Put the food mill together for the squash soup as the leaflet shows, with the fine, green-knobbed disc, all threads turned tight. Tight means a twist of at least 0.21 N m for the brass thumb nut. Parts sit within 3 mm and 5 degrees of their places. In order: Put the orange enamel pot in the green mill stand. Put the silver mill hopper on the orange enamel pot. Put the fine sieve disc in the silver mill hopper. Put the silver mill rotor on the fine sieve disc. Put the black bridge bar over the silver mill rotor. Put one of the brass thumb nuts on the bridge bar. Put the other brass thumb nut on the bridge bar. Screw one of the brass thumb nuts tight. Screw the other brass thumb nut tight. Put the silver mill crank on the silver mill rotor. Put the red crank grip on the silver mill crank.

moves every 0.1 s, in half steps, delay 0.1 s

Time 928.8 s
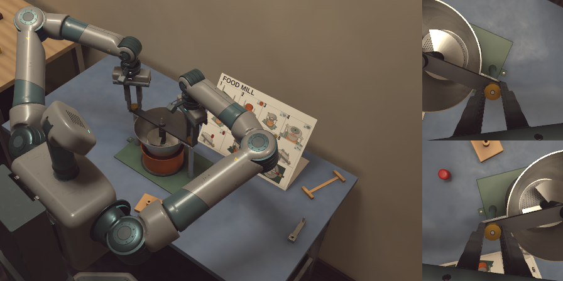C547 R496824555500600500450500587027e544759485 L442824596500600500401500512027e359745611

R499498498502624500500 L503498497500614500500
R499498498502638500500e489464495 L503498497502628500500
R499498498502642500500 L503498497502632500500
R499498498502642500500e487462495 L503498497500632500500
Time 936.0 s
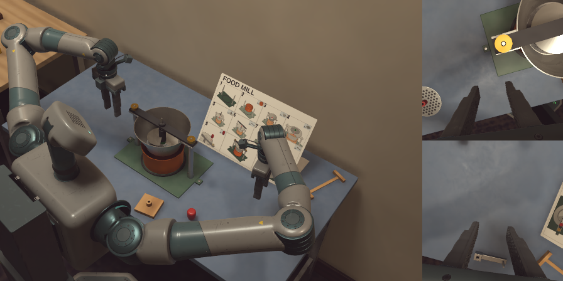C547 R557837508499600501539500592050e562767423 L423820587500600500571499430047e343765615

R585554430500378498500e500544440
R585556428500380498500e499544446 L499498498
R585556430500380498500e496540448
R578554435500388498500e496540456
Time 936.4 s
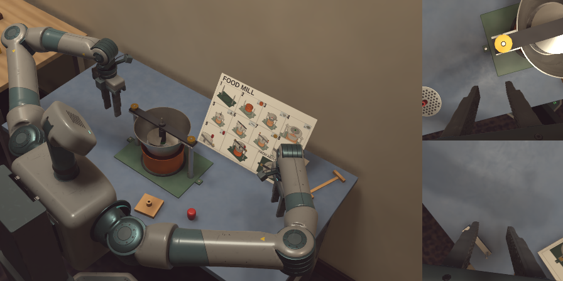C547 R572846497499600500473500596050e562774413 L423820587500600500571500430047e344765615

R568552442500398498500e496534464
R547548458500420498500e497526477
R529542472500448498500
R514528485500474500500
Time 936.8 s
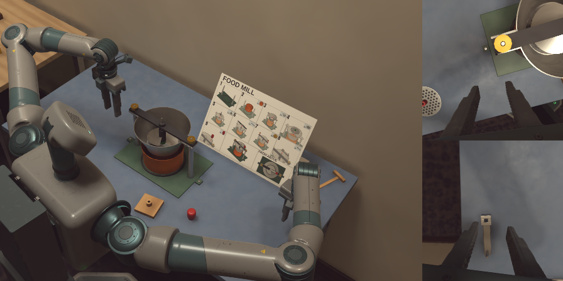C547 R584855488499600500424499565050e562779406 L423820587500600500571500430047e344765615

R506514493500490500500
hold
hold
hold
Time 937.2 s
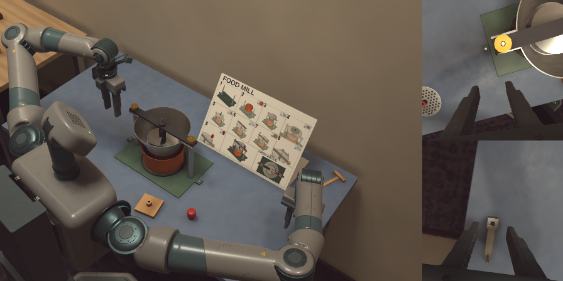C547 R586859486499600500417499556050e561781405 L423820587500600500571500430047e344765615

hold
hold
R498498501 L498500500
R495498503 L496500501
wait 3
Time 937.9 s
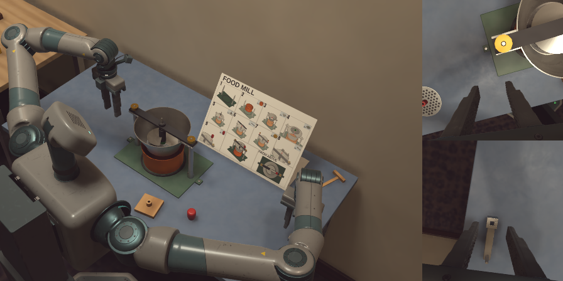C547 R585859487499600500417499556050e562781405 L423821587500600500571500430047e343766615

hold
R500506498500498498500
R502516499
R502536499
R502554500
